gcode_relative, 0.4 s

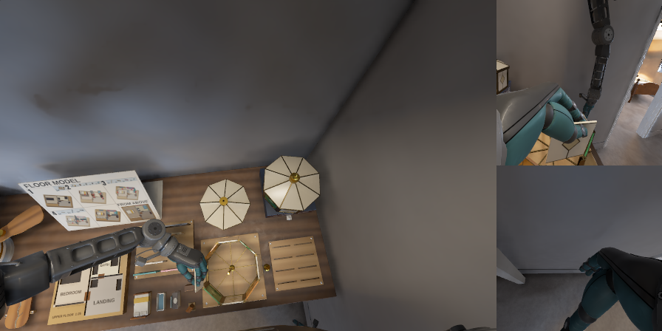R -157 -222 627, 22 31 -93, -50 -78 -38, 96, tips 15 -12 123, 21 106 124, 4 106 125, -13 107 122. L 122 181 964, -77 -9 -63, 4 98 -19, 0, tips 16 -41 124, 21 -54 126, 5 -53 124, -13 -52 121. Base. Head -7 69. Camera 216 -7 1739, 36 -4 -93, -12 -99 0

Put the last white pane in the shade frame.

T2 G91 G1 X-0.5 Y-2.6 Z-13.7 A3.5 B-0.3 C0.0 S0.0
